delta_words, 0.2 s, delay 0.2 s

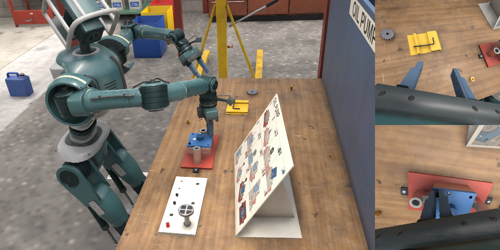R 29 810 1302, 0 100 -1, 18 -1 -98, 8. L 16 710 1660, 53 77 -37, -58 0 -82, 59. Base. Camera 1743, -4 51 86, 100 8 0

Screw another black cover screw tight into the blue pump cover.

R right 1 up 1 near 1 cw 55 tipright 1 close 8 L right 0
